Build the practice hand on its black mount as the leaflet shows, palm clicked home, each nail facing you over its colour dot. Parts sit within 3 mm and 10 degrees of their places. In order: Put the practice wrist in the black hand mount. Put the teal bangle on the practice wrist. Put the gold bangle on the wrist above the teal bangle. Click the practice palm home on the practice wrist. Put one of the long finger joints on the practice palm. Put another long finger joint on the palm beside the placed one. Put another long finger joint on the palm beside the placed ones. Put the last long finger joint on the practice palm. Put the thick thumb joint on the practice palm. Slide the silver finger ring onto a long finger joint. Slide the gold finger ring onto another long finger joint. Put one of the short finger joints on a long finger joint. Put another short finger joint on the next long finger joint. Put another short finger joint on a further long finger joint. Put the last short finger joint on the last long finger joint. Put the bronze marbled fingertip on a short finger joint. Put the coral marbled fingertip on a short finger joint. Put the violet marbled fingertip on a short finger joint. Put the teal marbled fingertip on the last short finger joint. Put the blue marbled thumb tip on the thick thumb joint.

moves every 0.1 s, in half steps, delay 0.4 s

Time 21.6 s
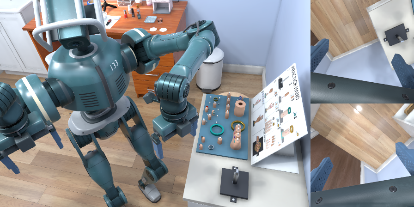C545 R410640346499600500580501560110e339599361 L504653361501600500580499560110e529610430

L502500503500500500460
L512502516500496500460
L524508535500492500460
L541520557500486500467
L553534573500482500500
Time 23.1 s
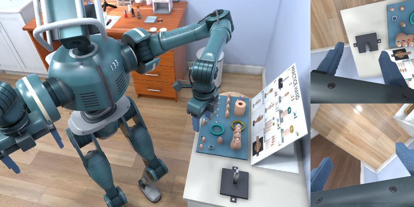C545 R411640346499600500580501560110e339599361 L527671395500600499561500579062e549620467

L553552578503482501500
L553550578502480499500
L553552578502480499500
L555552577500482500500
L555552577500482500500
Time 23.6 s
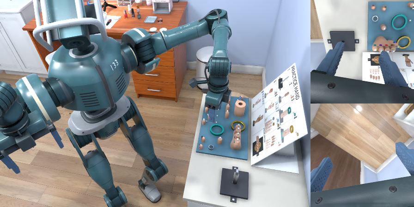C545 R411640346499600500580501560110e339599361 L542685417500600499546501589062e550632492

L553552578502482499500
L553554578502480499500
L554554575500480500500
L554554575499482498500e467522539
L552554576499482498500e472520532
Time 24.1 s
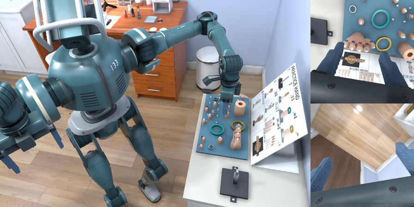C545 R411640346499600500580501560110e339599361 L556700439500600500529500596062e542644512

L552556576500482500500e477516524
L551558574502482499500
L551558570501482497500
L548558569500482500500
L534548552500486500500
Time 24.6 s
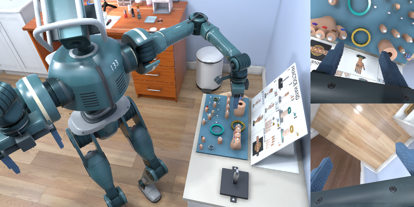C545 R411640346499600500580501560110e339599361 L571715460500600500511501599062e534650525

L522536531501490497500
L511518515
L503506505500498500500
L500500500
hold
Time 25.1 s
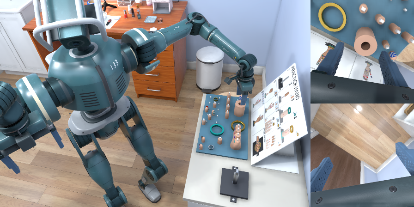C545 R411640346499600500580501560110e339599361 L583731479499600500495500600062e532650527

hold
hold
L498520497
L497542495e518488483
L498556497e525486475
L499560498e524490470
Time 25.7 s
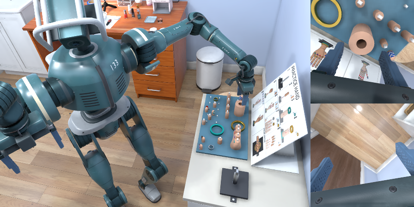C545 R411640346499600500580501560110e339599361 L585733481500600500492500600062e532650526

L499544498
L499524498
L498510501
hold
L500500500
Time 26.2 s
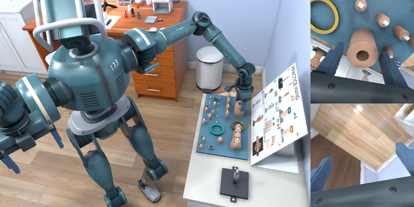C545 R411640346499600500580501560110e339599361 L584744480500600500492500600062e537648521

L502500499500500500479
hold
hold
hold
L500496500500498500500
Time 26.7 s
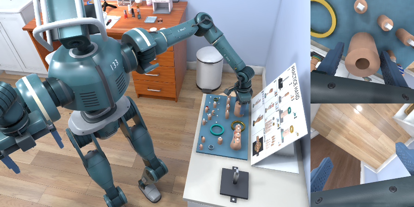C545 R411640346499600500580501560110e339599361 L584748480500600500492500600062e538648519

L500480500500496500500
L498458497500492500490
L496434489500482500500
L494418478500474500500
L490414462500472500500
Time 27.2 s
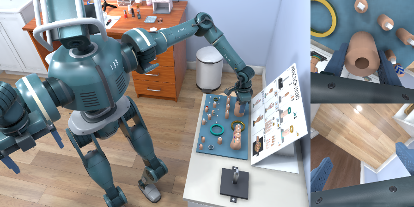C545 R411640346499600500580501560110e339599361 L584748480500600500492500600048e538648519

L484418447500472500500
L481430433500470500500
L478442420501470502500
L476456413501470502500
L476464408500470500500
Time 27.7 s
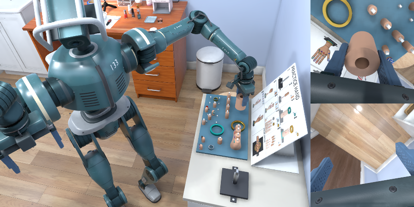C545 R411640346499600500580501560110e339599361 L583729475500600500474500596048e533648525

L474472405498470501500
L473480403498470501500
L471488404500470500500
L470494402500470500500
L472498401498470501500
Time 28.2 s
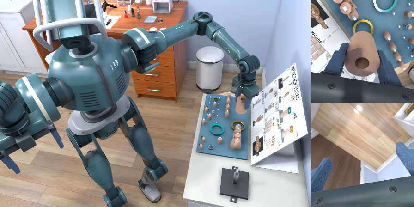C545 R411640346499600500580501560110e339599361 L577714453500600501447499585048e540646516

L475502402498470501500
L473506403500470500500
L472510401500470500500
L473514403499470498500
L473518403499470498500
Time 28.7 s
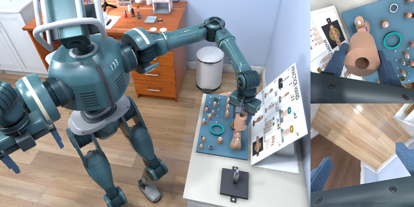C545 R411640346499600500580501560110e339599361 L570711426500600501425500566048e549644497

L473522407498470501500
L475526415498472501500
L482528435499478498500
L489524460499486498500
L496514484
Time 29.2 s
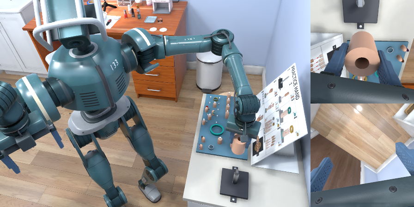C545 R411640346499600500580501560110e339599361 L562714399500600501409500542048e553645471

hold
L500498500
L500498500500500500500
L502500499
L507508501
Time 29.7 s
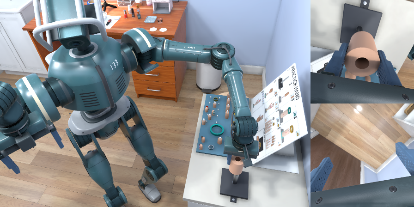C545 R411640346499600500580501560110e339599361 L558721384500600501403500526048e551648456

L512516500
L509520500
L504524500
L500538500e498510488
L500554500
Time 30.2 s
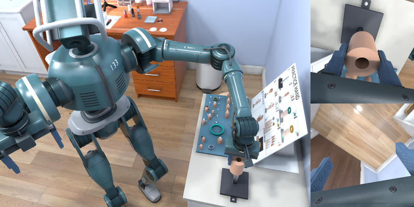C545 R411640346499600500580501560110e339599361 L559722384500600500403500525048e551649456

L500566500
L498570501
L500560500
L500546500
L500528500
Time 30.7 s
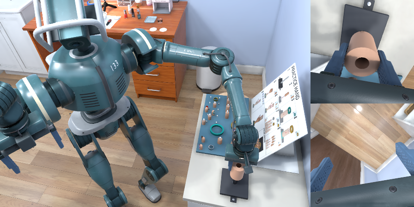C545 R411640346499600500580501560110e339599361 L560733384500600501403500526048e550652453

L500516500
hold
hold
hold
L498500501500500500510
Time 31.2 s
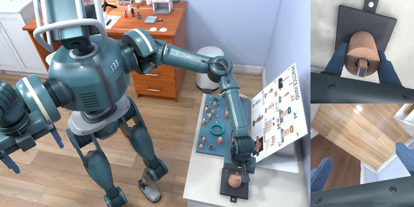C545 R411640346499600500580501560110e339599362 L560746384500600501403500526048e548660450

L498500501500500500508
hold
hold
L500490500
L502470499
L500452500
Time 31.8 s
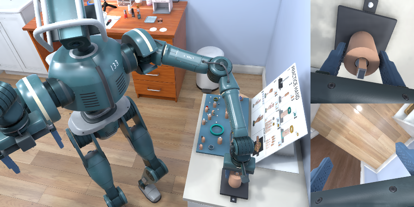C545 R411640346499600500580501560110e339599361 L560746384500600500403500526056e548660450

L499440503
L499438519
L496444546
L494452570
L491458586
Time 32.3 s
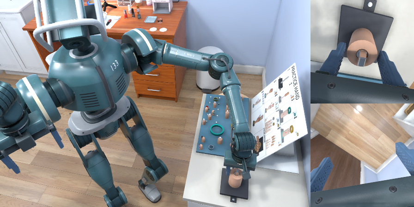C545 R411640346499600500580501560110e339599361 L560739384500600500403500526056e549657452

L490464593503498501523
L490472597e500478594
L490480600
L490486600500500500500
L490496600
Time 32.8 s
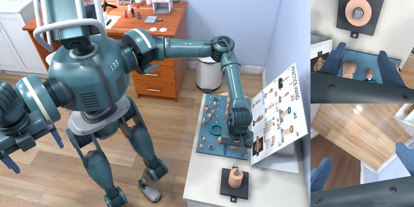C545 R411640346499600500580501560110e339599361 L558725401501600500403501525056e553649469

L490506600
L489520598
L490536593
L492554583
L494570570
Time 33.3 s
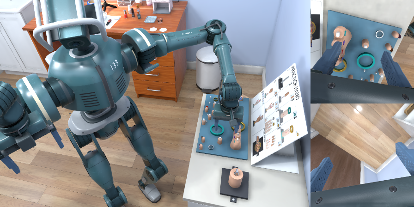C545 R411640346499600500580501560110e339599361 L555721428501600500403501525074e549646497

L494582551
L496590534500498500500
L496580518
L498560508
L499536503
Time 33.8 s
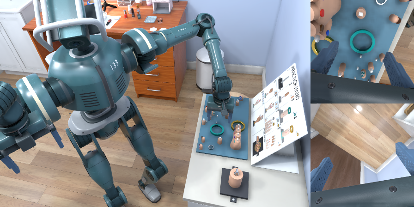C545 R411640346499600500580501560110e339599361 L552735450500600501403500525079e540647516

hold
hold
hold
L500500500
L500502500
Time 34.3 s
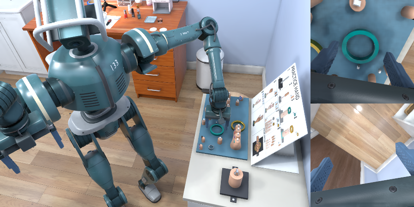C545 R411640346499600500580501560110e339599361 L552752454500600501403500524079e543650512

L503510501
L507518501
L504518500
L500514500
hold
L500502500
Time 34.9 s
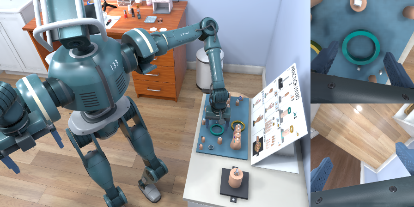C545 R411640346499600500580501560110e339599361 L552753454501600500403500524079e543650511

L500500500498500501482
hold
L500500500
hold
hold
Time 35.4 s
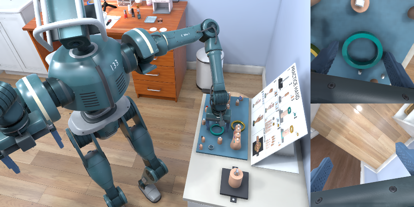C545 R411640346499600500580501560110e339599361 L553755454500600500403500524079e544651509

hold
hold
hold
L500496500
L500478500500500500493
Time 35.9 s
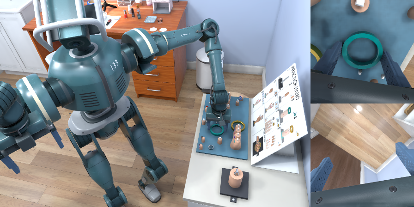C545 R411640346499600500580501560110e339599361 L553755454500600500403500524066e544651510

L501454497500500500504
L503428489
L503408480
L504404463503502501500
L505410444
L506424425
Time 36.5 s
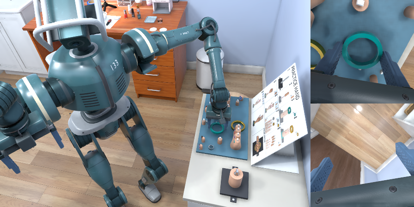C545 R411640346499600500580501560110e339599361 L553750454500600500403500524065e542650512

Re502500499 L508440413e534490435
L511456402e540486416
L512468395
L510486391
L510496391
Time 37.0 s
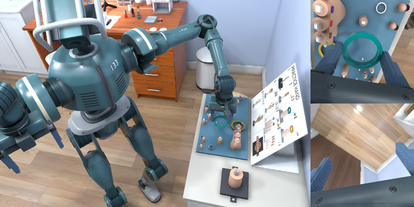C545 R411640346499600500580501560110e339599361 L554726442500600501403500525065e543648511

L510506391
L510516391
L510526396497502499500e497508396
L510534403
L508536429
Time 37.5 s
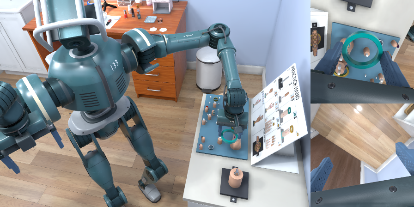C545 R411640346499600500580501560110e339599361 L557719413500600501403499525065e552645484

L505532456
L504518482
L501506497
L501502502
hold
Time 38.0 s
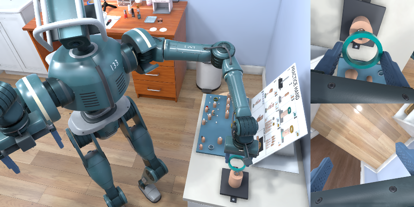C545 R411640346499600500580501560110e339599361 L560726387499600501403499525065e551649457

hold
hold
L500516500
L500534500
L500542500
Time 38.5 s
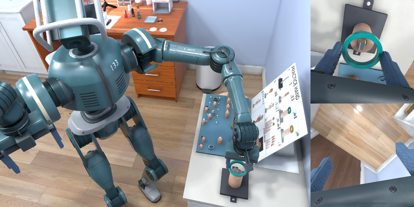C545 R411640346499600500580501560110e339599361 L560728384500600500403500526065e550651454

L499538498
L499534498
L500534500
L501546502
L498560501
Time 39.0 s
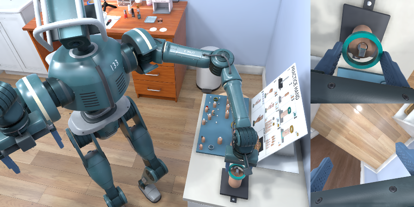C545 R411640346499600500580501560110e339599361 L560735384500600500403500525065e550654453

L498560501
L500548500
L499530498
L500516500
L500506500
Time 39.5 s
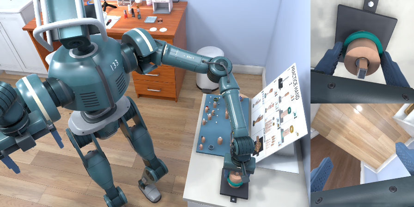C545 R411640346499600500580501560110e339599361 L560748384500600501403500526065e548660450

hold
hold
L500502500500500500510
L500502500500500500507
hold
hold
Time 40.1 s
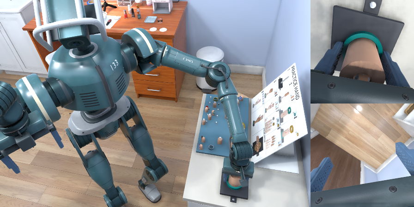C545 R411640346499600500580501560110e339599361 L560754384500600500403500526065e546664448

L500490500
L500470500
L500442500
L500416500
L503414505
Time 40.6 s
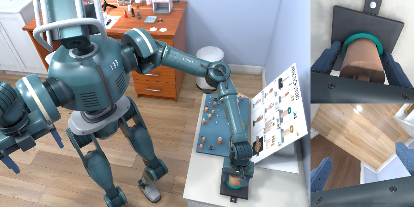C545 R411640346499600500580501560110e339599361 L560754384500600500403500526072e546664448

L504430516500498500500
L511450540500496500500
L519462570500494500500e517470566
L526472591501494502506
L526478600501494502500
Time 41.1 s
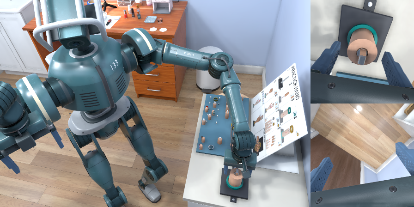C545 R411640346499600500580501560110e339599361 L560738384500600500403500526072e549656453

L527486602500492500500
L527492602500492500500
L527498602503492501500
L527502602503494501500
L527512602500494500500
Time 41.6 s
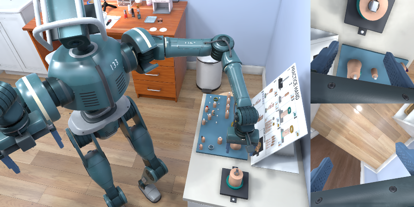C545 R411640346499600500580501560110e339599361 L565727404500600500402500521078e553649474

L527520602500492500500
L525532598501492502500
L525546589500492500500
L521562578502494499500
L517578562502494499500
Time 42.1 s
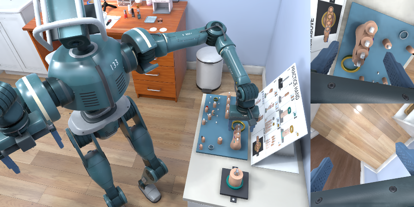C545 R411640346499600500580501560110e339599361 L572727432500600500401500514078e549648499

L511578540500494500500
L505560518500494500500
L501538506
hold
L500502500
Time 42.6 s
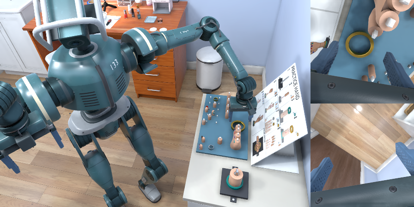C545 R411640346499600500580501560110e339599361 L578742455500600500400500507078e544649509

hold
hold
L500510500
L499522503
L499522503
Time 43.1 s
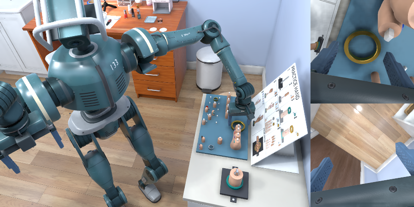C545 R411640346499600500580501560110e339599361 L579751458500600500400500504078e545651507

L498514501
L500506500
L500502500
hold
L500500500500500500482
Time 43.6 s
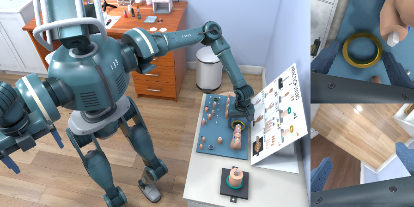C545 R411640346499600500580501560110e339599361 L579755458500600500400500504078e546652505

hold
hold
hold
L500496500
L500480500500500500493
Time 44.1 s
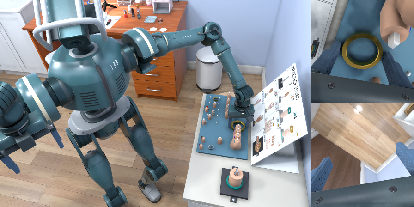C545 R411640346499600500580501560110e339599361 L579755458500600500400500504069e546652505

L500460500500500500504
L500434500
L500414500
L500404500500502500500
L499402494
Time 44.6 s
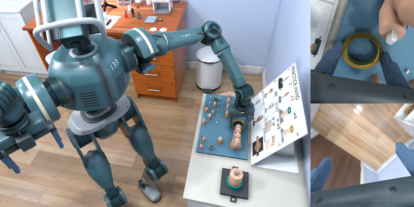C545 R411640346499600500580501560110e339599361 L579752458500600500400500504066e546652506

L492414470501504502500
L486428443501506502500
L481448421500508500500
Re501500502 L476468408500508500500e530496444
L474484405501506502500
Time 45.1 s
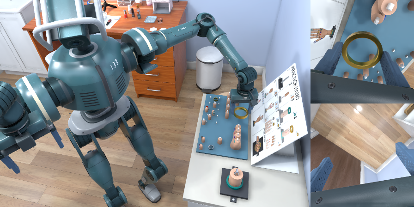C545 R411640346499600500580501560110e339599361 L578728457501600500400501505066e541647515

L475490402500506500500
L473502403500508500500
L475506402500508500500
L475510402498506501500
L473512403498506501500e513498413
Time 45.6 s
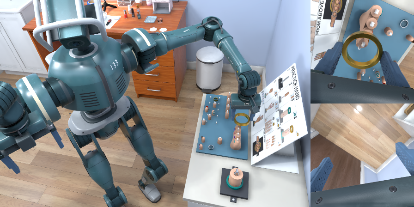C545 R411640346499600500580501560110e339599361 L573718434500600501401500512066e547646504

L474516405499508498500e505502412
L476520404499508498500e500512406
L476528408500506500500e494516407
L477530414498506501500
L483530436497506499500
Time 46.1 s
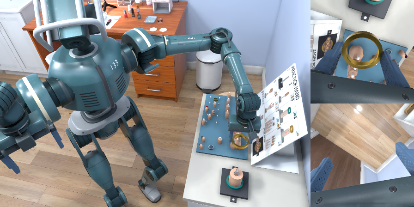C545 R411640346499600500580501560110e339599362 L566720407500600501402500519066e553646480

L490526462499504498500
L496514484
hold
L501500502
hold
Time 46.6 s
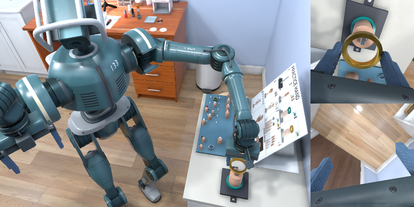C545 R411640346499600500580501560110e339599362 L560727385500600501403500525066e551651457

hold
L500500500
L500512500
L500532500
L501542502
L498538501
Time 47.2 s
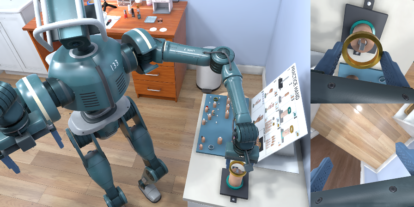C545 R411640346499600500580501560110e339599362 L560729384501600501403500525066e550652454

L498538501
L500544500
L500550500
L500556500
L500550500
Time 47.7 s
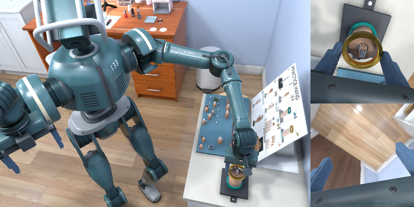C545 R411640346499600500580501560110e339599362 L560736384500600501403500525066e549655453

L500532500
L500514500
hold
hold
hold
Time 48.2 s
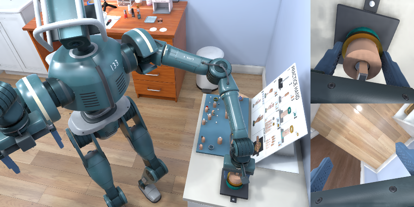C545 R411640346499600500580501560110e339599362 L560750384500600501403500525066e547662450

L500502500500500500510
L500502500500500500507
hold
hold
L500490500
L500472500
